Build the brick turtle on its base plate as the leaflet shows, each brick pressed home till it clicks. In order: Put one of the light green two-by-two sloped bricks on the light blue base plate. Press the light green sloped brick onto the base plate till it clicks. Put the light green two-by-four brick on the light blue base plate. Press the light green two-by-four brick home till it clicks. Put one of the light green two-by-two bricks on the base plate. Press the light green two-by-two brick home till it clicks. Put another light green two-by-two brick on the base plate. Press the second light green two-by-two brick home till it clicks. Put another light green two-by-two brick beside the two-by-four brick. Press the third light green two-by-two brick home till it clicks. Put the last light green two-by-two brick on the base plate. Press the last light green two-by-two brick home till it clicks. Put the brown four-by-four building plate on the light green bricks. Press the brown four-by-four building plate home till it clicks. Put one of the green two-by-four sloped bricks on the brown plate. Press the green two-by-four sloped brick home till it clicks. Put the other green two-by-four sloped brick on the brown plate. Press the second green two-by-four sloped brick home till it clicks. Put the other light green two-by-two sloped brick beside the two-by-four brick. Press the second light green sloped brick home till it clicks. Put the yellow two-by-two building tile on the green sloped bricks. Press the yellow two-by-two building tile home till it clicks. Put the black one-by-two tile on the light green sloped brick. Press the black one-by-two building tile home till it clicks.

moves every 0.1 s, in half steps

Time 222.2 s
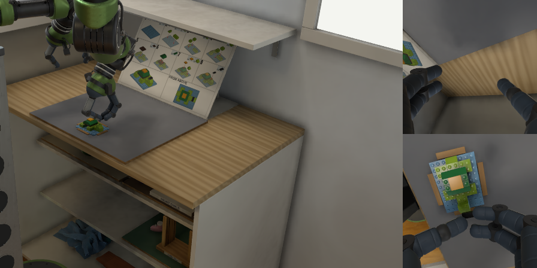C528 R439687605503600504572495569003t500489629i512512631m488507629e447597536 L407659652512587548405525479074t500546645i512455647m488455646e349598576

R491516496
hold
R499504498
hold
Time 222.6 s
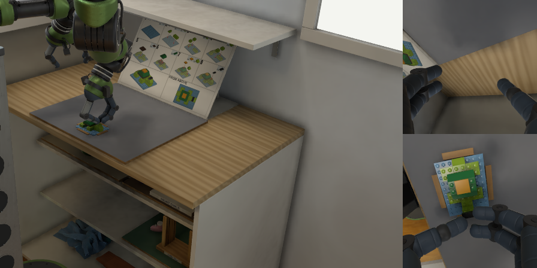C528 R437690605503600503569496573003t500489629i512512631m488507629e447596538 L407659652512587548405525479074t500546645i512455647m488455646e349598576

Rt500502500i500494497
hold
R501500497499502498500
R499500498493504492500
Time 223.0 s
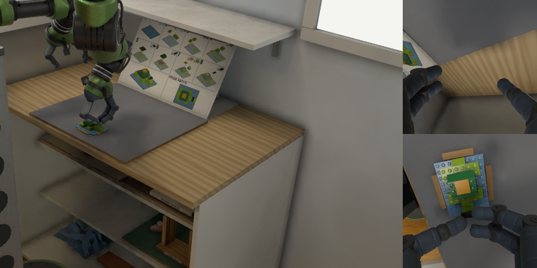C528 R437690605503600503569496573004t500488630i512511631m488507629e447596538 L407659652512587548405525479074t500546645i512455647m488455646e349598576

R499502498487506487500t500504498i500496498
R499502498487506487500
R499504498
R501506497
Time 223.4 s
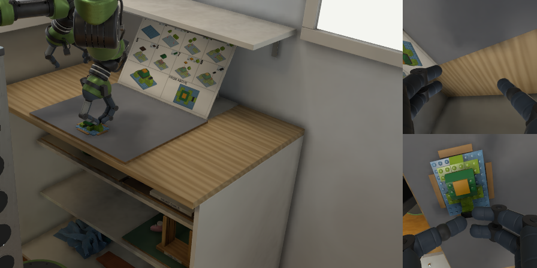C528 R438690605508600497571496571004t500488630i512511631m488507629e446595542 L407659652512587548405525479074t500546645i512455647m488455646e349598576

R501508497
hold
hold
hold
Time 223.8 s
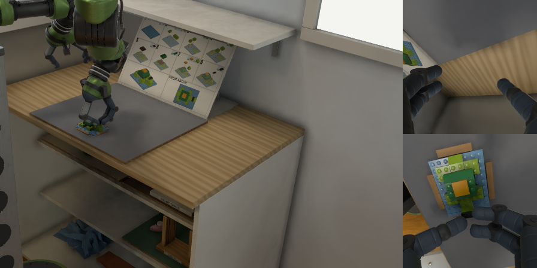C528 R438691605509599496571496570004t500488630i512511631m488507629e446595543 L407659652512587548405525479074t500546645i512455647m488455646e349598576

hold
Rt500502499i500498499
Rt500500501i500499500
Rt500498500i500502500m500502500
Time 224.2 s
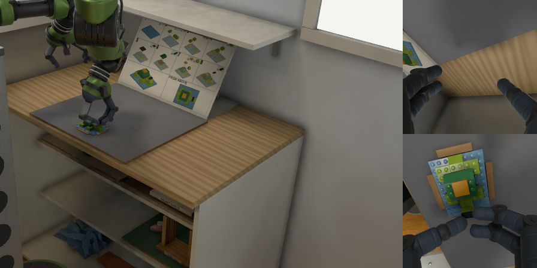C528 R438691605509599496571496570004t500488630i512511631m488507629e446595543 L407659652512587548405525479074t500546645i512455647m488455646e349598576

Rt500497500i500503500m500503500
Rt500495500i500505500m500505500
Rt500491500i500508500m500510501
Rt500494500i500506500m500509501
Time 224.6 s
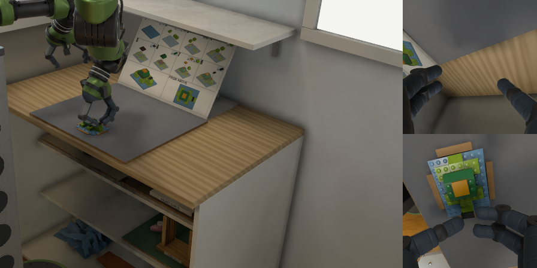C528 R438691605509599496571496570014t500483630i512516631m488512629e446595543 L407659652512587548405525479074t500546645i512455647m488455646e349598576

Ri500503500m500507501
hold
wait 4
R499498498
R499494498
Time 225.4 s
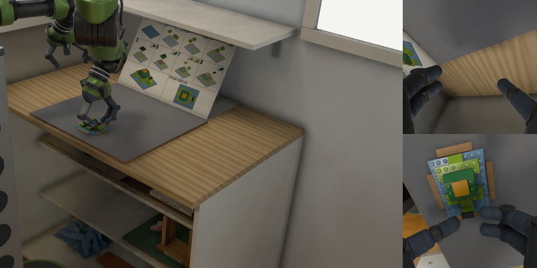C528 R438691605509599496571496570022t500480630i512519631m488519630e446595543 L407659652512587548405525479074t500546645i512455647m488455646e349598576

R499490498
R504484507501498502500
R513474518503494505500
R527468540505486509500
